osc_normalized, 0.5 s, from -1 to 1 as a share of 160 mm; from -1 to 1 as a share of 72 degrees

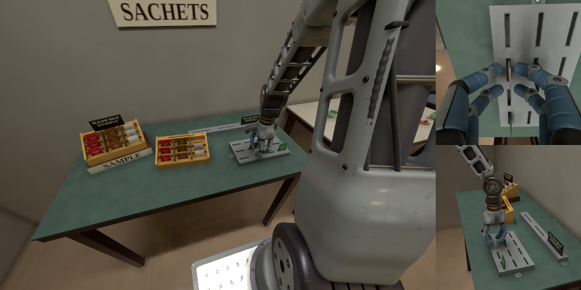R 710 -139 66, 0 0 -100, 100 0 0, 16, tips 19 -16 147, 18 16 146, -18 16 147, -18 -16 147. Camera 306 168 527, 71 -20 -68, -27 -96 0

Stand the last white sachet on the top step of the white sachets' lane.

[0.002, 0.000, -0.007, 0.000, 0.000, 0.000, 0.97, 0.000, 0.049, 0.000, 0.000, -0.046, 0.001, 0.000, -0.055, 0.001, 0.000, 0.045, 0.000]
